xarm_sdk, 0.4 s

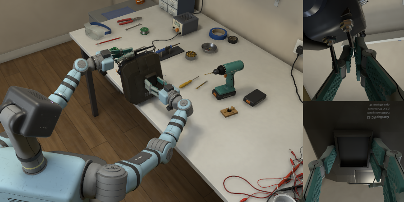R 669 -227 115, 70 71 -8, -71 70 1, 56. L 691 -111 248, 65 -76 -4, 75 64 17, 5. Camera -433 -417 1043, 72 13 -68, 18 -98 0
right.set_servo_cartesian([669.1, -226.6, 114.5, 171.3, 85.5, -143.3])
right.set_gripper_position(398)
left.set_servo_cartesian([691.3, -111.1, 248.4, 104.2, 80.2, 54.8])
left.set_gripper_position(39)

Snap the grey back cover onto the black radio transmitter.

right.set_servo_cartesian([675.9, -224.7, 110.9, 167.6, 85.3, -147.1])
right.set_gripper_position(330)
left.set_servo_cartesian([694.1, -114.0, 232.1, 117.0, 80.6, 66.8])
left.set_gripper_position(0)
